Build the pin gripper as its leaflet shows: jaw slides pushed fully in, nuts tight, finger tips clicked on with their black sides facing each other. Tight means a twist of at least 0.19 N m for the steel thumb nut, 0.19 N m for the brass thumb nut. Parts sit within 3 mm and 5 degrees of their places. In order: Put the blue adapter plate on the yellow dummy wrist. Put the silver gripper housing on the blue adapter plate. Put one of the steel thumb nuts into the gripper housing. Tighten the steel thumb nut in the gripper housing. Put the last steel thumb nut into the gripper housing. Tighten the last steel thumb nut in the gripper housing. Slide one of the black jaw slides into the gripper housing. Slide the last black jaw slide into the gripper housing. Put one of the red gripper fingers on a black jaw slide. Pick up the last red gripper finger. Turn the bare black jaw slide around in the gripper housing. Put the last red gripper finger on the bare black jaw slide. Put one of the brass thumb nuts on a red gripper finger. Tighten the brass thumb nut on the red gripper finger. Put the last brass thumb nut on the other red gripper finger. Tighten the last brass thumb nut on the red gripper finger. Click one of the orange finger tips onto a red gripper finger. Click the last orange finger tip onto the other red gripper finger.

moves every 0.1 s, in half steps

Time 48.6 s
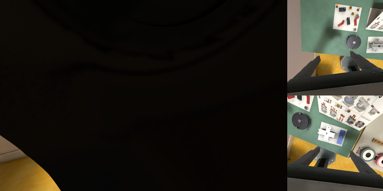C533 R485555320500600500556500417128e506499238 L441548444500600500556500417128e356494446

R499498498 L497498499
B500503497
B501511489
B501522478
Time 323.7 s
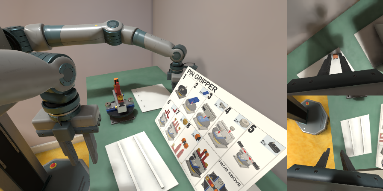C533 R458595316500600500600500509045e426501242 L539626432499600500488500401032e460537456

hold
hold
hold
L498498501
hold
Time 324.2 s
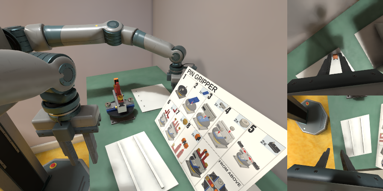C533 R458595316500600500600500509045e426501241 L539627432500600500488500401032e460538457

hold
L496498499500500500468
hold
hold
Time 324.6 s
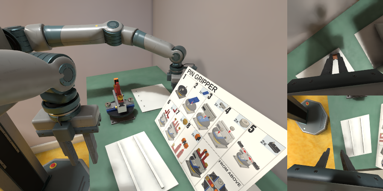C533 R458595316500600500600500509045e426501241 L539627431500600500488500401018e460538457

hold
L498496501
L498484501
L498468501
L496442501
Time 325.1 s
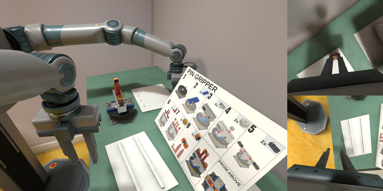C533 R458595316500600500600500509045e426501242 L540625431500600500488500401018e460537457

L496418501e499456498
L494390502e496438501
L492370501500504500500e494430502
L484358497500512500500e493424504
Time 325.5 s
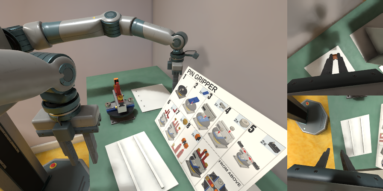C533 R458595316500600500600500509045e426501242 L539609431501600500487500401018e459528459

L474354492501522502500e485420507
L462358485501534502500
L447364479501542502500
L433374476500548500500
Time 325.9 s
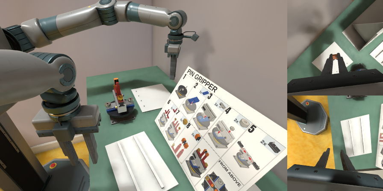C533 R458595316500600500600500509045e426501242 L534587429500600500470500405018e456514463

L419386472498550501500
L407398465499552503500e463432542
L397410460499552503500e462436540
L386422455501552502500e462442538
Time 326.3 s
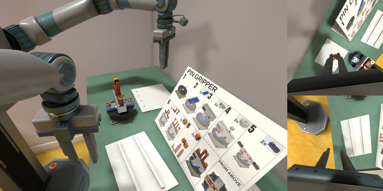C533 R458595316500600500600500509045e426501241 L520572423501600500445500417018e450503470

L380434453501552502500e464452537
L374448450499552503500e466460536
L372460449499552503500e469468533
L369474448499552503500e473474528
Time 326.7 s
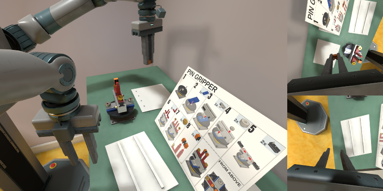C533 R458595316500600500600500509045e426501241 L502564415501600500424501435018e443495477

L367486447499552503500e478482524
L365500447499550503500e483488518
L368514449499548503500e489494512
L378530454501542502500
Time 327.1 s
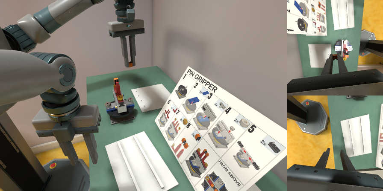C533 R458595316500600500600500509045e426501242 L482564407501600500410501457018e439492481

L394544459501532502500
L420556467499522503500
L444562478
L468556487
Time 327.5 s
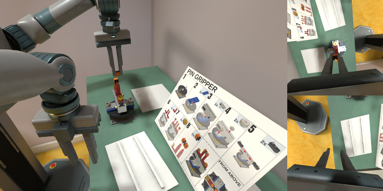C533 R458595316500600500600500509045e426501242 L470572402500600500405500468018e440493481

L484544495
L491528499
hold
hold
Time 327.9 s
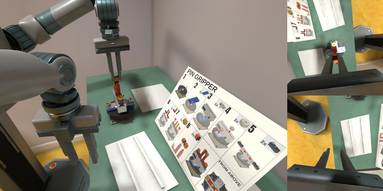C533 R458595316500600500600500509045e426501242 L469577402500600500405500469018e441496481

hold
hold
L498506501
L498512501
L498518501500502500500
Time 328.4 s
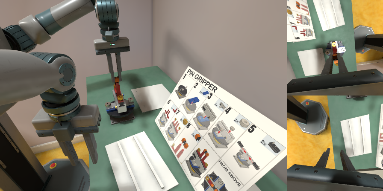C533 R458595316500600500600500509045e426501242 L469578402500600500405500469018e442497481

L498518501
hold
L498506501
hold
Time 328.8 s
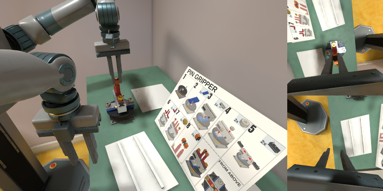C533 R458595316500600500600500509045e426501242 L469580402500600500405500470018e442498481

hold
L498508501e503500495
L498516501
L498522501
L498526501
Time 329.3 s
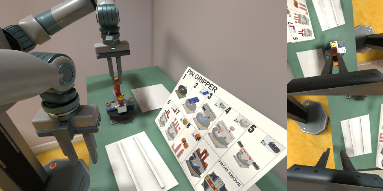C533 R458595316500600500600500509045e426501242 L469581402500600500405500470018e442498481

L498522501
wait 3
L498508501
L498504501
L498500501
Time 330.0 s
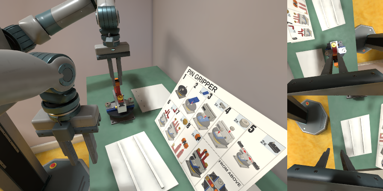C533 R458595316500600500600500509045e427501242 L469582402500600500405500470018e443499481

L498496501
hold
hold
hold
hold
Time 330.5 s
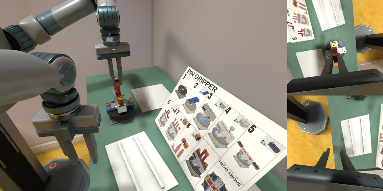C533 R458595316500600500600500509045e426501242 L469582402499600500405499470018e443499481

L496496501499500498532
hold
hold
L498498501
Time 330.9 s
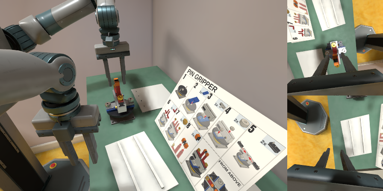C533 R458595316500600500600500509045e426501242 L469582402500600500405500470050e442499481

L498496501
L498480501
L496460506
L484442522500498500500
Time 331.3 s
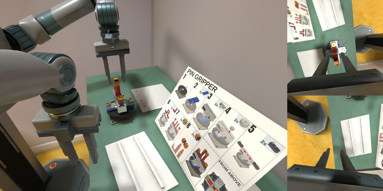C533 R458595316500600500600500509045e426501242 L469579402500600499405500470050e442498482

L471430545500494500500
L454432572500492500500e443472565
L442440594500490500500e429478584
L437458603501490502500
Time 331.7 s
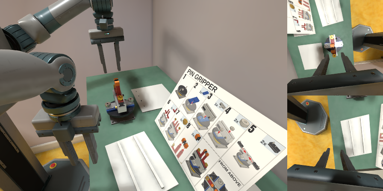C533 R458595316500600500600500509045e426501242 L462569412501600499406500466050e434493490

L438472600501492502500
L444486588501494502500
L454498572501494502500
L465506554
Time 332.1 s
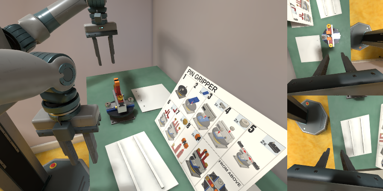C533 R458595316500600500600500509045e427501242 L455567425500600499407500463050e423495504

L476512535
L485512520
hold
hold
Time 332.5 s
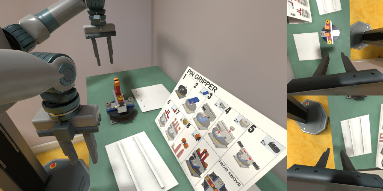C533 R458595316500600500600500509045e427501242 L452569429500600499408499461050e420497508

hold
hold
hold
hold
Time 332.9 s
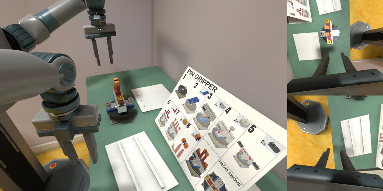C533 R458595316500600500600500509045e427501242 L452569429500600500408499461050e420497508

hold
hold
hold
hold
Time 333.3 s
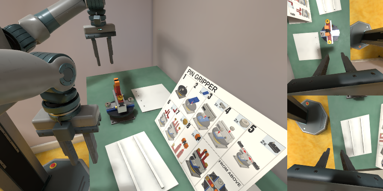C533 R458595316500600500600500509045e427501242 L452569429500600500408499461050e420497508

done
